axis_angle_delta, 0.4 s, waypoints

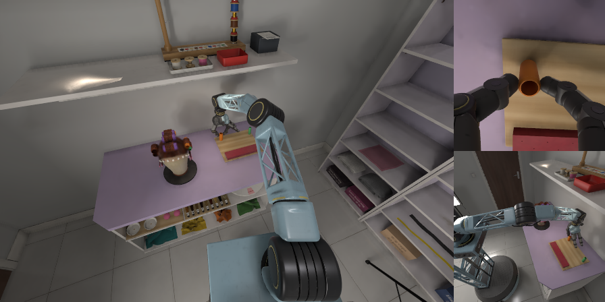R 963 88 77, 1 0 -100, 21 -98 0, 24, tips 0 -25 176, 30 125 157, 0 23 178, -30 125 157. Base. Camera 18 191 937, 66 -10 -74, -15 -99 0

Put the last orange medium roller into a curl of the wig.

position: 0.0 0.0 0.5; gripper: 0.7; thumb: 0.0 1.2 -0.4; index: 0.0 -1.2 1.0; middle: 0.0 -1.9 -0.7; ring: 0.0 -1.3 1.0
base: 0.0 0.0 0.0
